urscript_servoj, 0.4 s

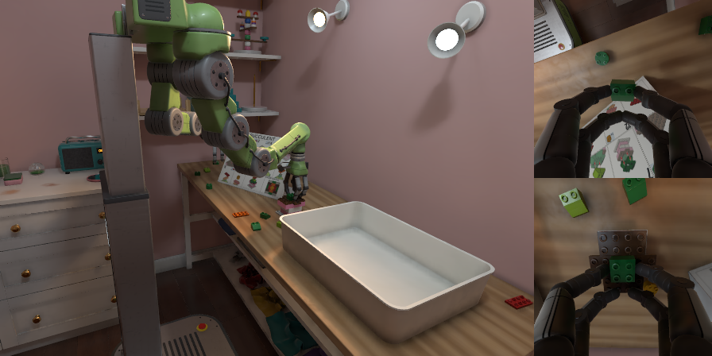R joints -27 28 8 69 130 134 66, 535 38 89, 0 -1 -100, -2 100 -1, 31, tips 18 -24 147, 18 23 146, -18 14 144, -18 -12 144. L joints 47 -17 85 34 136 125 -22, 373 515 137, 1 1 -100, 34 94 1, 25, tips 18 20 146, 18 -21 146, -18 -5 141, -18 5 141. Torso joints 730. Base. Camera -176 -1011 562, 46 84 -31, 88 -47 3
servoj([-0.4785, 0.4907, 0.1437, 1.2091, 2.2675, 2.3433, 1.1597]) # right
rq_move(193) # right
set_thumb([0.018, -0.024, 0.147]) # right
set_index([0.018, 0.023, 0.146]) # right
set_middle([-0.018, 0.014, 0.144]) # right
set_ring([-0.018, -0.012, 0.144]) # right
servoj([0.8250, -0.2961, 1.4790, 0.5861, 2.3711, 2.1882, -0.3759]) # left
rq_move(205) # left
set_thumb([0.018, 0.020, 0.146]) # left
set_index([0.018, -0.021, 0.146]) # left
set_middle([-0.018, -0.005, 0.141]) # left
set_ring([-0.018, 0.005, 0.141]) # left
set_torso([0.730])
set_base([0.000, 0.000, 0.0000])

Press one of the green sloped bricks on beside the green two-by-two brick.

servoj([-0.4775, 0.4776, 0.1803, 1.2308, 2.2073, 2.4240, 1.1002]) # right
rq_move(162) # right
set_thumb([0.018, -0.028, 0.147]) # right
set_index([0.018, 0.035, 0.147]) # right
set_middle([-0.018, 0.028, 0.146]) # right
set_ring([-0.018, -0.027, 0.146]) # right
servoj([0.6269, -0.3295, 1.4848, 0.6955, 2.2710, 2.3390, -0.7386]) # left
rq_move(234) # left
set_thumb([0.018, -0.008, 0.133]) # left
set_index([0.018, 0.019, 0.125]) # left
set_middle([-0.018, 0.016, 0.128]) # left
set_ring([-0.018, -0.017, 0.128]) # left
set_base([0.000, 0.000, 0.0001])
